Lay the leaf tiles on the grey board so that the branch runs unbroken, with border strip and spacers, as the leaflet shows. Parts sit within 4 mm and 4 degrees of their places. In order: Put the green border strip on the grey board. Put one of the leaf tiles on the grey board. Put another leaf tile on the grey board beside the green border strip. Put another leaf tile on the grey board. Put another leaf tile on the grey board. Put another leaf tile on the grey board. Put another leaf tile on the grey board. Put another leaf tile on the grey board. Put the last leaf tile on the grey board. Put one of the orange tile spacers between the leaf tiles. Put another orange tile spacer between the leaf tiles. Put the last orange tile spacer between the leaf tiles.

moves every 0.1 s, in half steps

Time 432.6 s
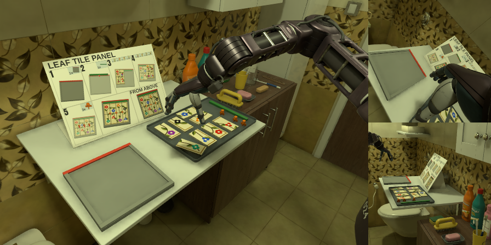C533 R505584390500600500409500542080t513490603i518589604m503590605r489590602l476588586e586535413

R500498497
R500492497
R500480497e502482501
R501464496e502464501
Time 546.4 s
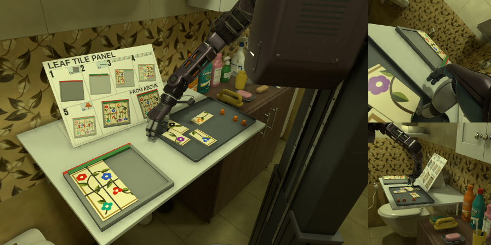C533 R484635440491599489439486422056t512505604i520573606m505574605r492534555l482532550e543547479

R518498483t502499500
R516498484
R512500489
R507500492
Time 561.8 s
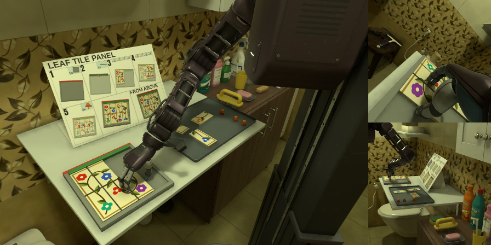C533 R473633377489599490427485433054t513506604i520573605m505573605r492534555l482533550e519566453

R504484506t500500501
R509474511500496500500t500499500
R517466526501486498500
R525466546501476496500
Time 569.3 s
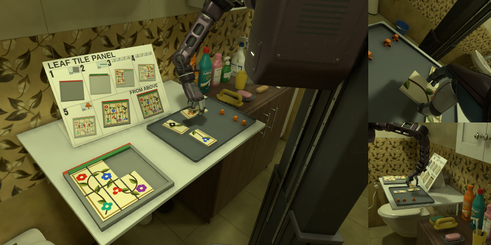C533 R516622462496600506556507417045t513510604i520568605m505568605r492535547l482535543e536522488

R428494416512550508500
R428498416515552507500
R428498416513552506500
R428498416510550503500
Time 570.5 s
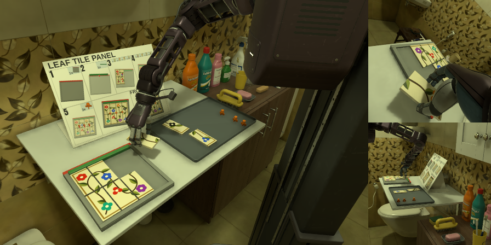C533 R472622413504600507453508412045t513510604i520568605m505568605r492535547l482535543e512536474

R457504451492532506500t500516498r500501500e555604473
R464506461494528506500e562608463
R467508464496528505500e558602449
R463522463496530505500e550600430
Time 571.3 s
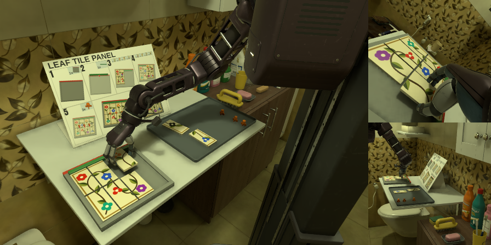C533 R459630399501600500427500432045t512510604i520568605m505568605r492536547l482535543e528571452

R503508499
hold
hold
R501506498
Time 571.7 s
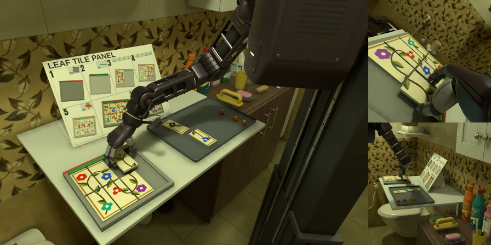C533 R459631399500600500426500433045t512510604i520568605m505568605r492536547l482535543e529572452

R501512498503502499500e506510489
R501516498e507514483
R501514498e509512484
R500510500e506508487
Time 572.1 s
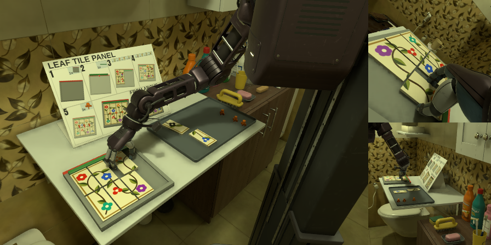C533 R459634399500600500426501433045t512510604i520568605m505568605r492536547l482535543e530574449

R497506503t501512499i500493500m500494499e505506491
R499504502t500504500i500498500m500498500e506506494
Rt500499500i500501500m500501500e506506494
Rt499497500i500503500m500503500
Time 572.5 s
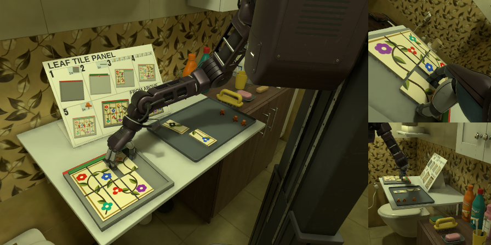C533 R459635400500600500426500433048t512508604i520568605m505569605r492536547l482535543e531575447

R500500500499500502500t500496500i500504500m500504500
R503494499489498513500e528506498
R504488499481498521500i499503500e547512498
R503492497484500516500t500500499i500501500r500498502l500499501e533508496
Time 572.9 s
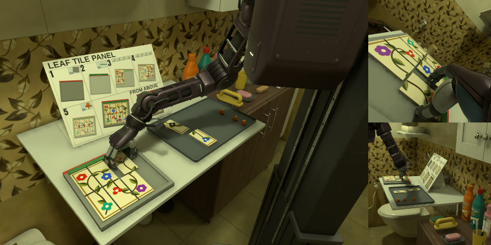C533 R459633400491599492427488433055t512505605i519572605m505572605r492536547l482535543e536577447

R497498495t500501500r500498505l500498505e508504496
R488500490499500502500r500498505l500499503
R485500489r500500503l500499502
R485500489r500500502l500500501
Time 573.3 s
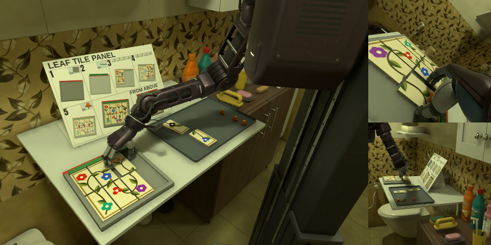C533 R456633398489599490427485433055t512505604i520572605m505572605r492534552l482533546e536577445

R488500490r500500502
R492500493l500500501
R493498496l500500501
Rt500502500r500500501l501500502
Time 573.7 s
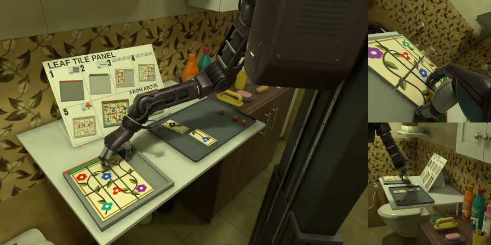C533 R455633397489599490427486433055t512505604i520572605m505572605r492534554l482533548e534577444

R499500497
hold
hold
R503498499t500501500i500501500m500501500
R506494502
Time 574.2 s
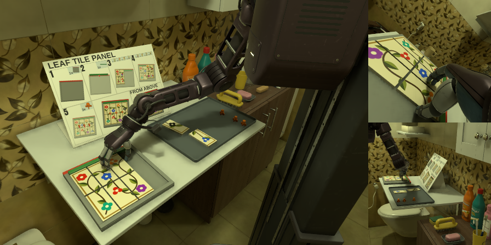C533 R455633397489599490427486433054t512506604i520572605m505572605r492534555l482533549e534577444

R509482505t501500500
R516470509t500499500
R539464521503498497500r500500501l500500501e542498520
R566464536506498494500e569500520
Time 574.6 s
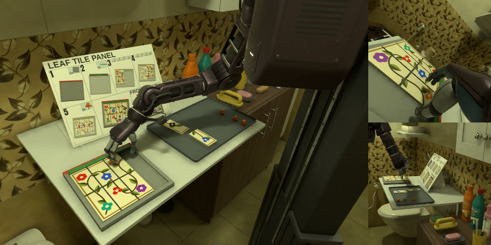C533 R461627401491599492427488433055t513505604i520573605m505573605r492534555l482533549e539577447

R592474554509498490500e586490532
R611488567511498487500e594476547
R620496572511498487500e605466546
R624500573507498490500e608452549
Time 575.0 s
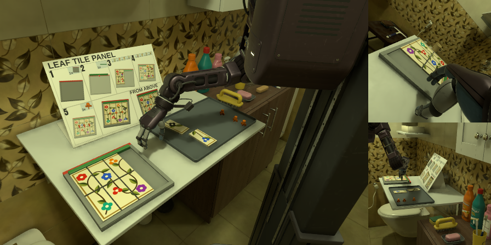C533 R481624414498600498427497431055t513505604i520573605m505573605r492534555l482533550e559573455

R626502574506498496500e607430559
R627502574503496497500
R624504573
R618510571e565388559
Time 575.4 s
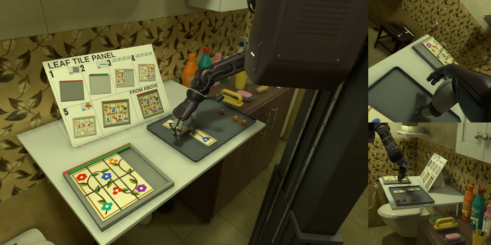C533 R511625431500600500429500430055t513505604i520573605m505573605r492534555l482533550e580556467

R600524561500498500500e532402552
R577536548e498428546
R547538530
R520532515
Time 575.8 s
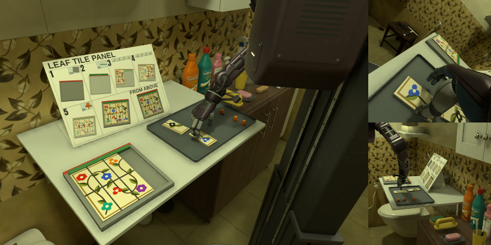C533 R525631440499600500429499429055t513505604i520573605m505573605r492534555l482533550e583540476

R505518504
hold
hold
hold
R499500497
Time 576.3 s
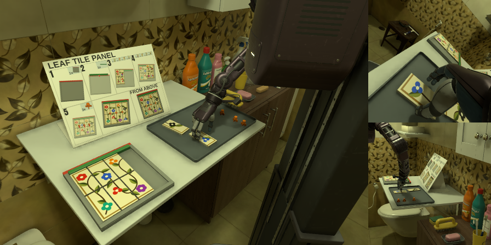C533 R525633441500600500429500429055t513505604i520573605m505573605r492534555l482533550e582541476

R499504497
R499508496501498498500
R497512495
R499516497
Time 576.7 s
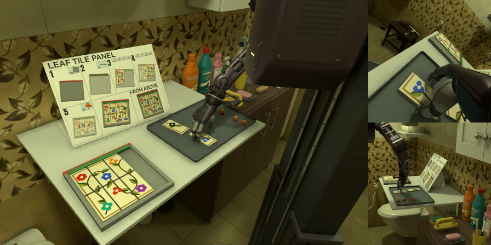C533 R526634441500600500430500429055t513505604i520573605m505573605r492534555l482533550e581542476

R499514497
R499510497
R497506497
hold
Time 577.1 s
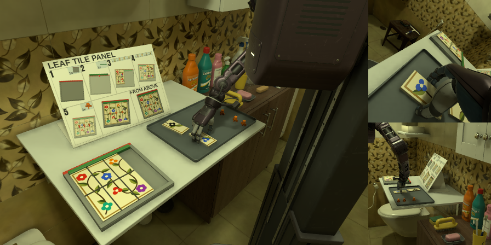C533 R525637441500600500430500429055t513505604i520573605m505573605r492534555l482533550e581544475

R499502497m500501500
Rt500505500i500496500m500495500
hold
Rt500505500i500495500
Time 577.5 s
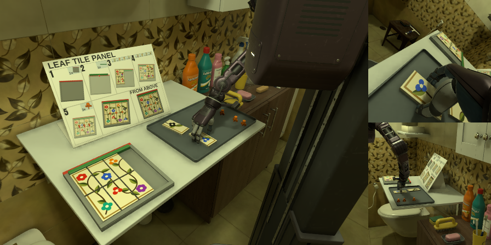C533 R525637440500600500430500429050t513508604i520572605m505571605r492534555l482533550e581544475

Rt499500500i500495500m500495500
Ri500495500
Rt500501500i500500499m501500500
Rt501507500i500498500m500498500r500500499
Rt501514499i499496500m500495499r500500498l500500498
Rt501517498i499493500m500492499r500500497
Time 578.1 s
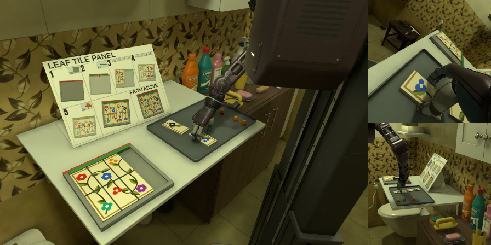C533 R525637441500600500430500429046t513510605i520570605m505569605r492534554l482533549e581544475

Rt501515498
Rt501515498i500491499m500491499r500500498l501500498
Rm500490498r500500498
R499500497r500500498l500500498
hold
R501498498r500500498l500500498
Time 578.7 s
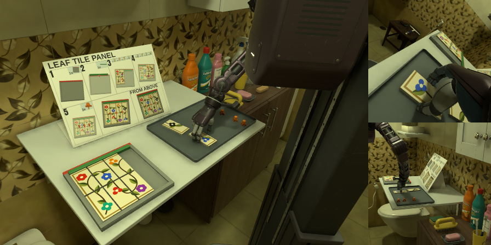C533 R525637441500600500430500429045t513511604i520569605m506569605r492533551l482533546e581544475

R501496498
R499492497
R497484497t501516498m499491499r500501498l500501498
R497478497
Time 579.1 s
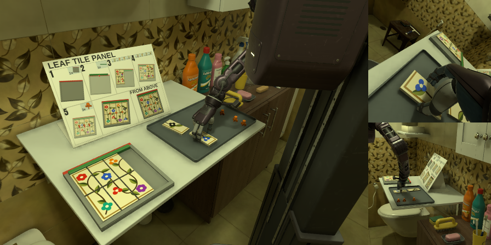C533 R526636441500600500430500429045t513511605i520568605m506568605r492533549l482533545e581543476

R497484495
hold
Rr499501499l500501500
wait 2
R499498497
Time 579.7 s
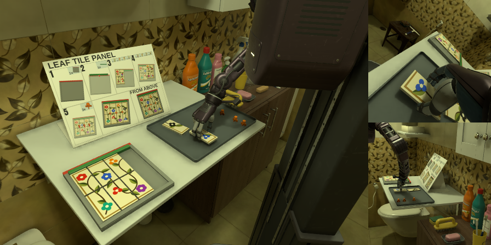C533 R525633440500600500430500429045t513511605i520568605m505568605r491535547l482535543e582542476

R496492499
R492482498
R475470494
R447460489
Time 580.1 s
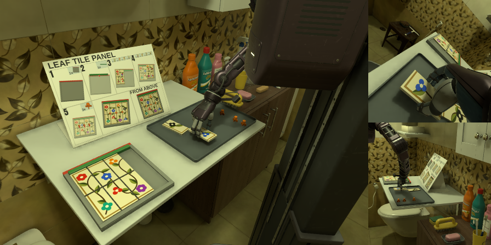C533 R523630440500600500430500429045t513511605i520568605m505568605r491535547l482535543e582541476

R414462481500502500500e473532493
R387474472e450562484
R372486455500502500500e434586469
R373494438500502500500e423596452
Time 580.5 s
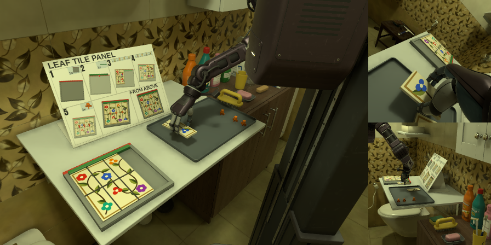C533 R502625435501600500429500430045t513511605i520568605m505568605r491535547l482535543e573553472

R388498418499504502500e421594439
R408498395e428588424
R438498377e453586399
R474498366501502503500e488584368
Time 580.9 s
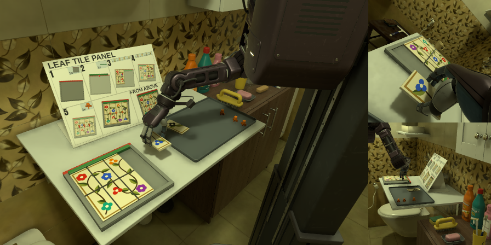C533 R482625414501600500428500431045t513511605i520568605m505568605r491535547l482535543e559572456

R503508373e516568358
R521520393500502500500e529542377
R524528424500502500500e526520420
R516528457
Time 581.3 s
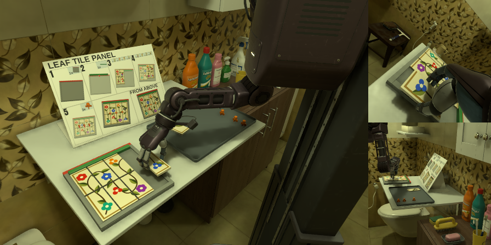C533 R485628392500600500427500432045t513511605i520568605m505568605r491535547l482535543e563583431

R508522482
hold
hold
hold
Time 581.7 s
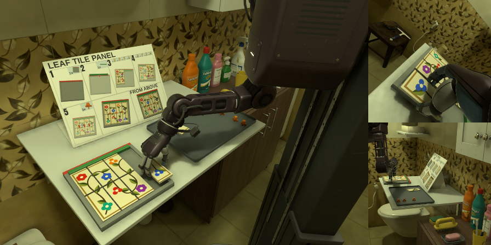C533 R486631390500600500427500432045t513511605i520568605m505568605r491535547l482535543e564583429

R497504495507500492500
R497508495513500485500
R497510497
R499512497
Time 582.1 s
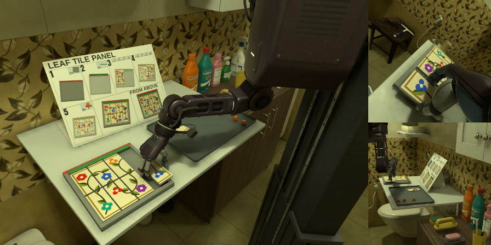C533 R486633390506600506427509432045t513511605i520568605m505568605r491535547l482535543e561584427

R501510496501500498500
R504506495t500512499i499494500m500493499r500501500
Rt500504500i500498500m500498500
R503502497t500499500i500501500m500501500r500499500
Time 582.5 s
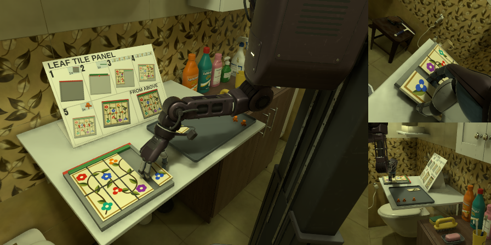C533 R486634389507600506427509432046t512510605i520569605m505568605r491536547l482535543e561584426

Rt501497500i500503500m500503500r500499500
R503500499499500504500t501496500i500504500m500504500
R501496503487502515500
R498490506478502524500e538490520
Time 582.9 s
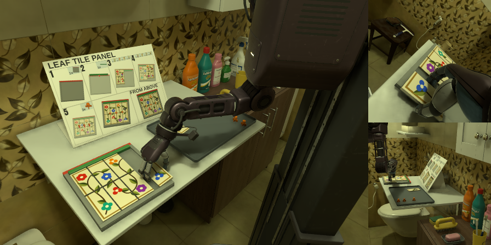C533 R487634389503600502426503432053t513506605i520573605m505572606r492535547l482535543e563583427

R495492503484502518500r500500502l500500502
R494498494r500499505l500498504
R490500484499500502500r500499504l501497504
R487500481l500498504
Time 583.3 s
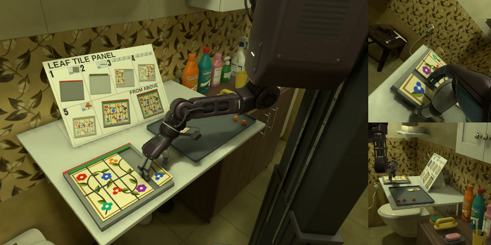C533 R486633389495600495426493433055t513505605i520573605m505573606r492534551l482534546e566583428

R487500483t499501500r500500502l500500503
R488500486l500500501
R491500489r500500502l501500501
R494500492t500501500r500500502
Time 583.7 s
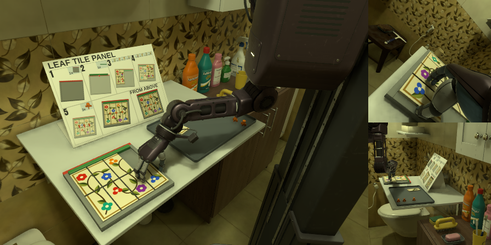C533 R483633386494600495426492433055t512505605i520573605m505573606r492534553l482533549e564584425

R497500495
hold
Rr500500501
hold
Rl500500501
hold
Rt500499500
R502498501
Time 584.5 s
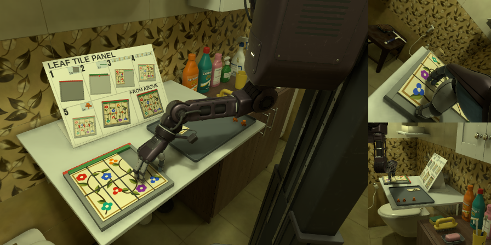C533 R483633385494600495426492433055t512506605i520573605m505573606r492534555l482533550e563584425

R504494501
R504484506
R504474514
R509468538501496498500
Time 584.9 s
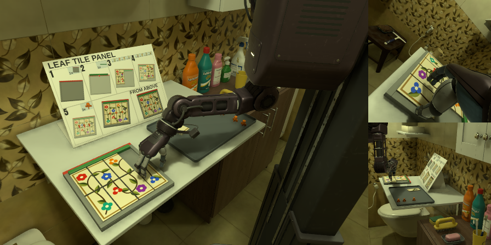C533 R484629387494600495426492433055t512505605i520573605m505573606r492534555l482533550e565583426

R515468566503494497500e507482565
R519476592506492494500e508472587
R524488610506492494500e511464596
R527496620506490494500e515454597
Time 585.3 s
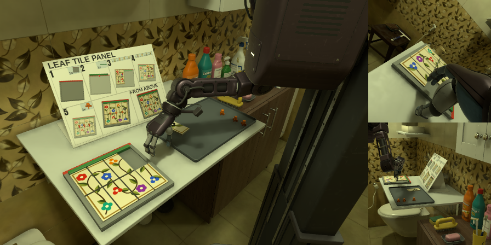C533 R489624409498600498430498428055t512505605i520573605m505573606r492534555l482533550e567578443

R528498622504490495500e516446595
R528500622503490497500e516438587
R526502622501490498500
R527506620501490498500
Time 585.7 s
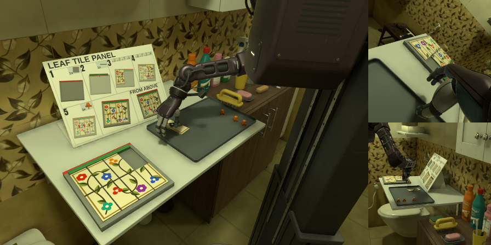C533 R495624436500600500436500423055t512505605i520573605m505573606r492534555l482533550e570565461

R526512615500492500500
R521524597500492500500
R516534576502494501500
R509534545
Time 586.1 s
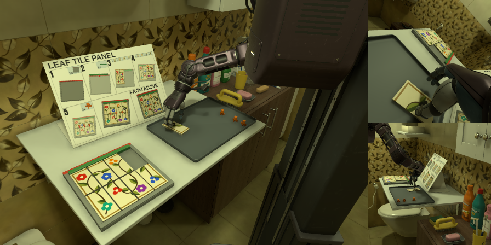C533 R499630455500600500440500420055t512505605i520573605m505573606r492534555l482533550e571559468

R505528518501498498500
R501516503
hold
hold
hold
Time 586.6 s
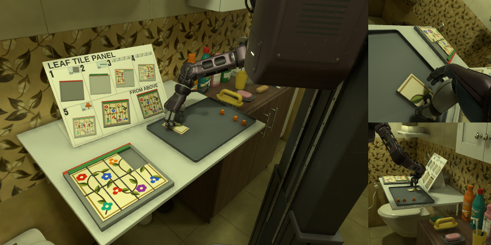C533 R499633456500600500440500420055t512505605i520573605m505573606r492534555l482533550e569560468

R501506498502500501500
R501514498
R499516497
R499514497
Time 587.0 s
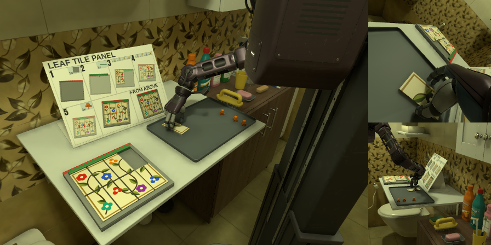C533 R500635456500600500440500420055t512505605i520573605m505573606r492534555l482533550e569561467

R499512497
R499508497
R499504497
Rm500501500
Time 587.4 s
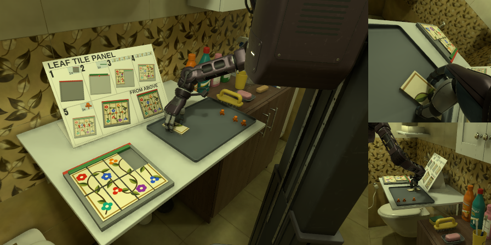C533 R500637456500600500440500420055t512505605i520573605m505572605r492534555l482533550e568562466

Rm501501500
Rt500504500i500495500m501495500
hold
R501504498t500504500i500495500m500495500
Rt501500500i500496500m500495500
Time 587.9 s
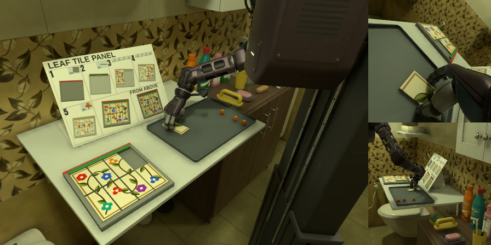C533 R499637456500600500440500420050t512507605i520569605m506571605r492534555l482533550e568562466

Rt500499500
Rt501500500i500499500m500499500
Rt501507500i500497500m500498500r500500499l500500499
Rt501513499i499494499m500495499r500500498l500500498
Rt501516498i499492499m500493499r500500497l501500498
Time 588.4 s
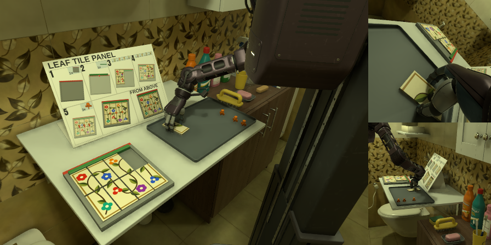C533 R499637456500600500440500420047t512509605i520568605m506568605r492534554l482533549e568562466

Rl501500498
R501502498t501516498i499490499m499493499r500500498l501500498
Ri499489499r500500498
Rr500500498l500500498
R500500500
Rm500493499r500500498l500500498
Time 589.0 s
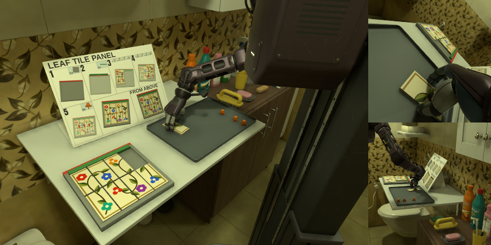C533 R500637456500600500440500420045t512510604i519567605m505568605r492533551l482533546e568562466

R500496500
R499492497
R499484497t501516498i500490499r500501498l500501499
R499480497
